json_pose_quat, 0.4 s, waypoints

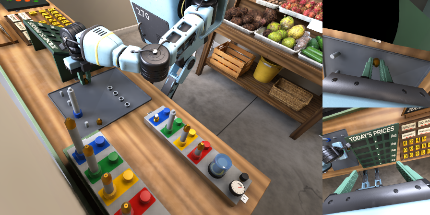R 438 -193 374, 0 0 -100, 0 -100 0, 110. L 502 42 27, 0 0 -100, -100 -3 0, 19. Base. Camera 739 676 575, -53 -43 -73, -72 68 12
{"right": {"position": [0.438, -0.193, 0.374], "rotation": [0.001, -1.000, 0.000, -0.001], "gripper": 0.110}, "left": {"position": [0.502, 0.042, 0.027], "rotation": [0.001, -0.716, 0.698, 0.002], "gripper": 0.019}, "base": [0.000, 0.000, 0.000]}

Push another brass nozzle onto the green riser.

{"left": {"position": [0.472, 0.172, 0.091], "rotation": [0.000, -0.796, 0.605, 0.002], "gripper": 0.011}}
